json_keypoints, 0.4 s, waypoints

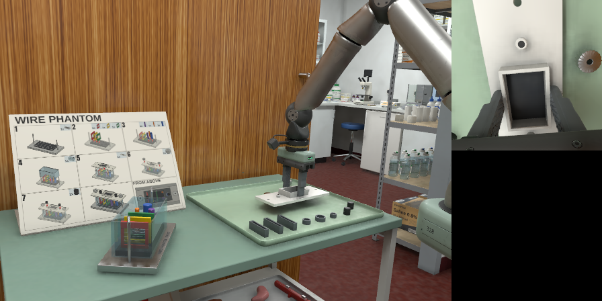R 299 -398 915, 0 0 -100, 39 -92 0, 50. Base. Camera 739 643 1242, -21 -96 -19, -98 21 4
{"arm": {"points": [299.0, -398.1, 1035.0, 285.5, -366.3, 914.9, 312.7, -430.4, 915.1]}, "base": [0.0, 0.0, 0.000]}

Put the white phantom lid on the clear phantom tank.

{"arm": {"points": [440.3, -326.1, 1081.4, 421.4, -303.5, 961.3, 459.6, -349.2, 961.5]}}
